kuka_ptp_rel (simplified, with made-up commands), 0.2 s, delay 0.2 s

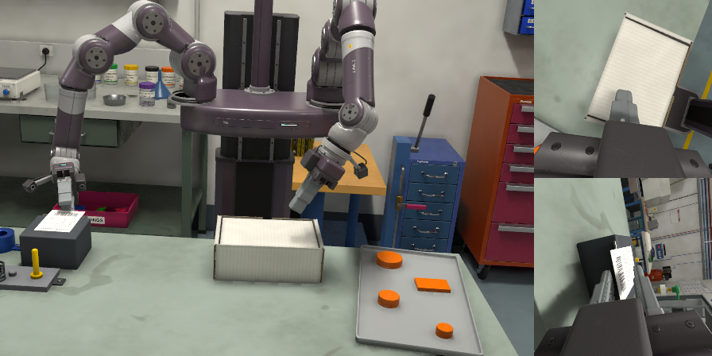R joints 68 49 59 61 -85 -76 -75, 400 -455 84, 94 23 -23, 24 -3 97, 30. L joints -2 55 -9 98 -130 -41 61, 532 59 158, 7 -51 -86, -99 -16 1, 0. Torso joints 803. Base. Camera 1756 -102 657, -94 7 -34, 6 100 5

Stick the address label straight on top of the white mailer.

R: PTP_REL {A1 0.01, A2 0.01, A3 -0.10, A4 -0.01, A5 -0.14, A6 0.02, A7 0.19}
R: GRIP(0.2)
L: GRIP(0.3)
